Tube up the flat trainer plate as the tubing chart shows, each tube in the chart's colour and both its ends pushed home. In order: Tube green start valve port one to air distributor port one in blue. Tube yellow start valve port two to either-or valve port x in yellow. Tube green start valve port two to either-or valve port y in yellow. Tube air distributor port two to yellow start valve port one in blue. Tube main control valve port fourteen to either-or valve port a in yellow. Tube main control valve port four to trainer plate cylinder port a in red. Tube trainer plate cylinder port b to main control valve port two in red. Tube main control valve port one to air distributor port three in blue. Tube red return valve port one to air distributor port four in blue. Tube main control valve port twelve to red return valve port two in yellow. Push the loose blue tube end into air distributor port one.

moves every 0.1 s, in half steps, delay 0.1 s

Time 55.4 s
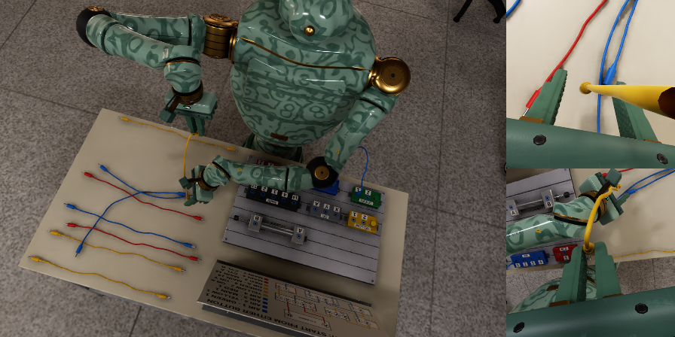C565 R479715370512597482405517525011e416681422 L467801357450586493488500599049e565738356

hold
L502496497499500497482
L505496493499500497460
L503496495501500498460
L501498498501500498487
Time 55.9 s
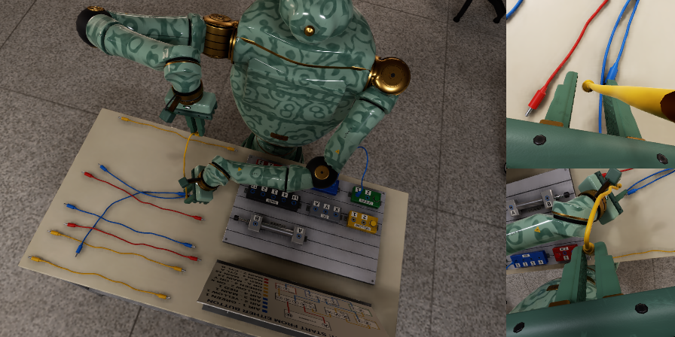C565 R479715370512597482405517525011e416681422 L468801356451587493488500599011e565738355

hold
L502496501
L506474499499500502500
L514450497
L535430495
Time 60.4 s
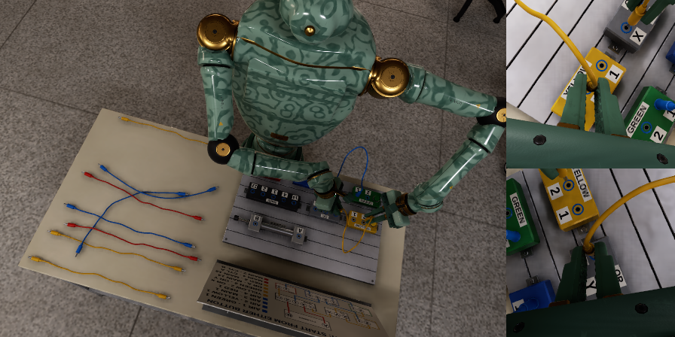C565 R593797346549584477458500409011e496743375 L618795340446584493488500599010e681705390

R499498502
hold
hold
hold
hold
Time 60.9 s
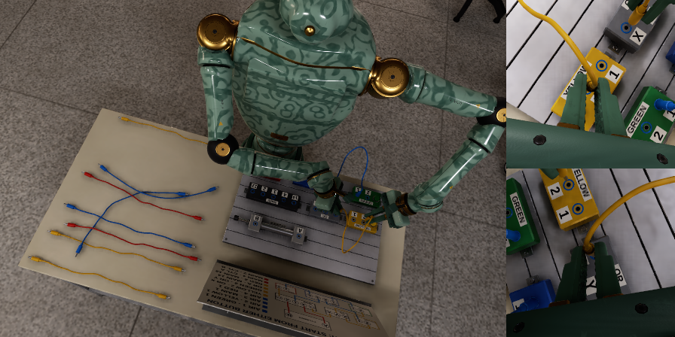C565 R593797346549584477458500409011e495743375 L618795340446584493488500599010e681705390

hold
hold
hold
hold
R500498500498500499500
R498502499 L502504501
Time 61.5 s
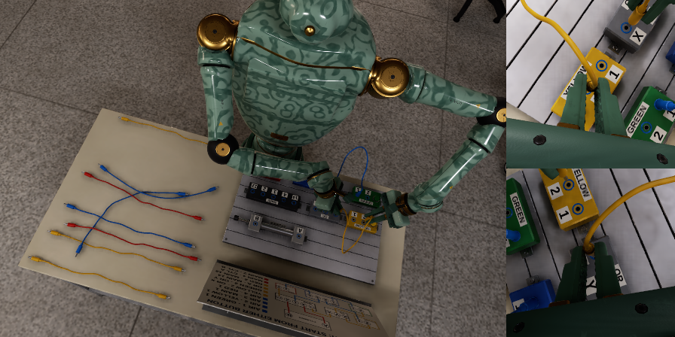C565 R593797346549584477458500409011e495743375 L618795340446584493488500599010e681705390

R497506501498500499500 L502508501
R496506502499498497500 L501510503498500499500
R497504501498498496500 L501510503
R497506501 L500510500
R497510501 L500510500
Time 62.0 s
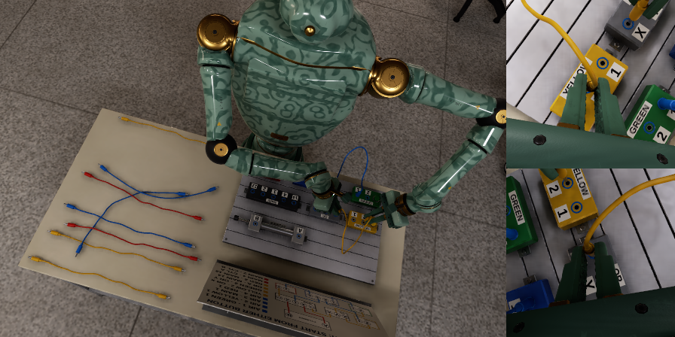C565 R592798346551582476459499409011e494744376 L618798341446584493488501599010e681706389

R500510500 L502510501
R500510500 L500510500
R500510500 L500510500
R500512500 L500512500
R500514500 L500514500
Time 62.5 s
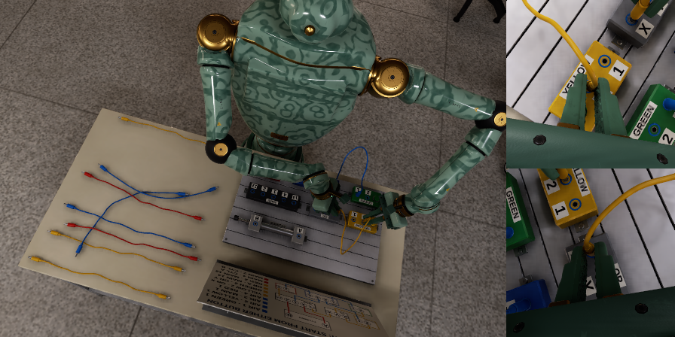C565 R592801346552582476459500409011e494745376 L618800341446584493488501599010e681707388

R498516499 L500512500
R498514499 L499514502
R501518498 L500518500
R501520498 L500520500
R499522497 L500518500
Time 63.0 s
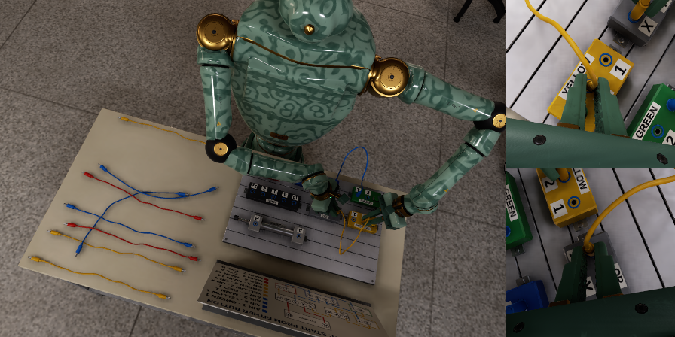C565 R592802346552582476459499409011e494746377 L618802341446584492488501599010e680708387

R501496498500500500500 L501500498500500500500
R501496498502500501500 L500502500
hold
hold
hold
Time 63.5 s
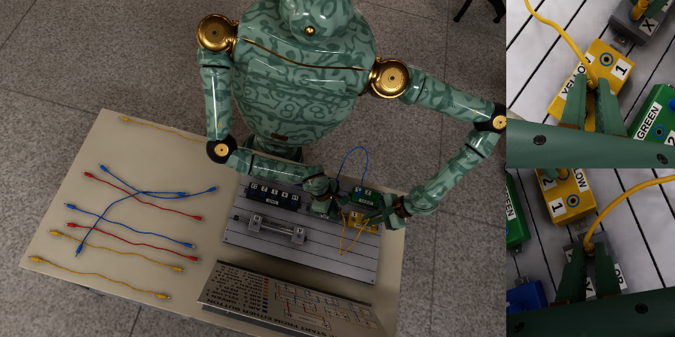C565 R592803346552582477459500409011e494746377 L618802341446584493488501599010e680708387

hold
R498502499500502500500 L499506502
R498506499 L499510502
R498508499 L499512502
hold
hold
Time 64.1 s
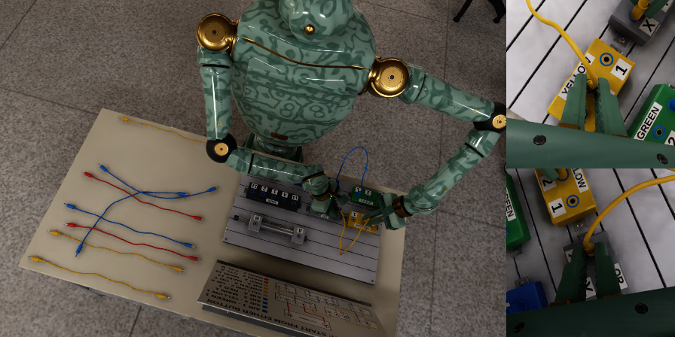C565 R592803346552582476458500409011e494747377 L618802341446584492488501599010e680708387

R501500498500500500500 L501500498500500500500
hold
hold
hold
R500500500500500500500 L500500500500500500500
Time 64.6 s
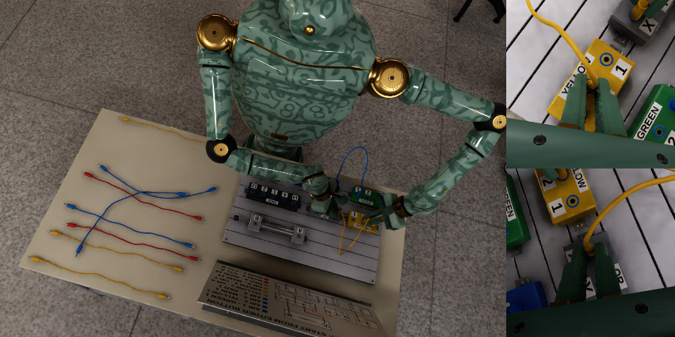C565 R592803346552582476458500409011e494747377 L618802341446584492488501599010e680708387

hold
hold
hold
R500500500500500500513 L500500500500500500513
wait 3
R496494502
R484480509499500502500
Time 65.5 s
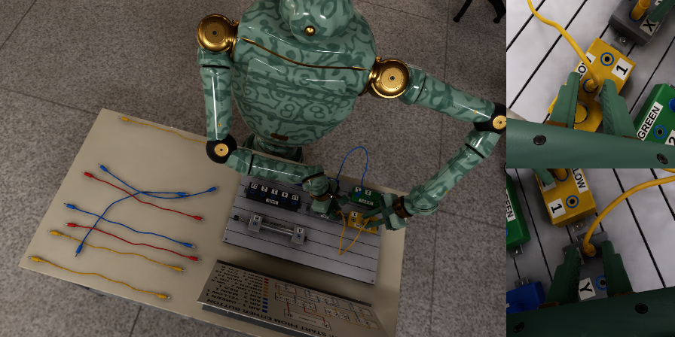C565 R592803346552582476458500409024e494747377 L618803341446584492488501599023e680708387

R469460513501502503500
R458436519503508507500
R450424524505518511500 L503496502
R453430526512536518500 L515484503
R460442523519552525500 L527466504
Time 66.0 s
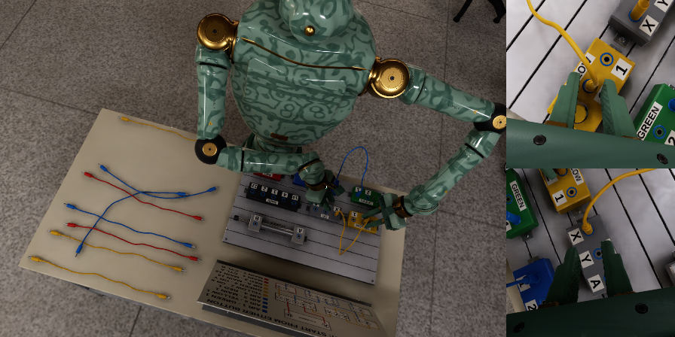C565 R581788351544586473448500414024e486739372 L619802341446584493488501599023e681707388

R461450525524556526500e534434468 L543440505501500498500
R458452527525558524500 L552418506
R454456529529558522500 L540402505500500500500
R452458530531558519500 L521396505
R449466533533558515500 L492398504502500501500
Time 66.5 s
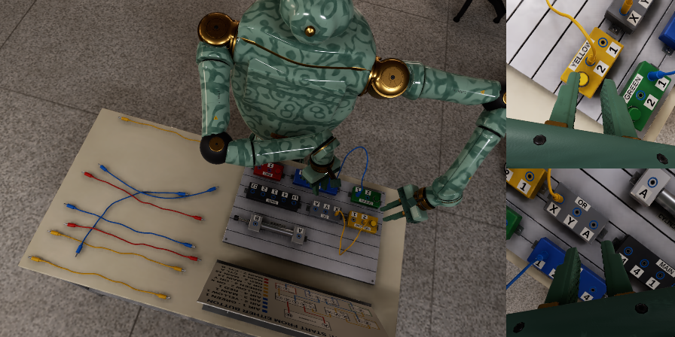C565 R570775358511597479411500454024e492721365 L630781342446584492487501599023e684696404

R445476535534558511503 L460406502
R440484534534558507500 L424432501501500503500
R440488534537558503500e448480501 L398458503
R439494536536558500500e435494506 L387478503
R439498536534558497500e421504513 L387488503501500503500
